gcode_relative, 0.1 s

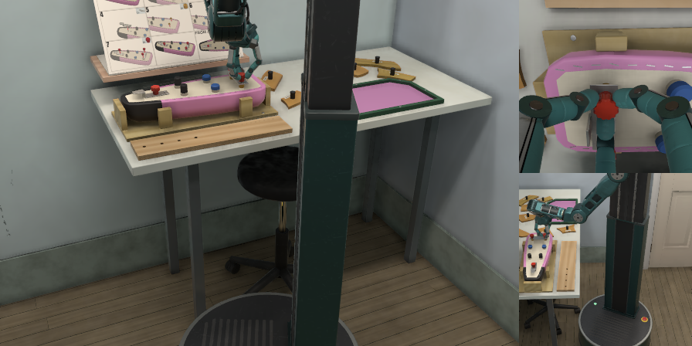R 94 -451 926, 0 -1 -100, 99 -10 0, 17, tips 0 -16 151, 15 9 151, -15 9 151. Base. Camera 8 1238 1549, 2 -87 -49, -100 -2 1

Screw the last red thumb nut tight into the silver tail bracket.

G91 G1 X0.0 Y0.0 Z1.5 A-0.1 B0.1 C-1.0 S22.0
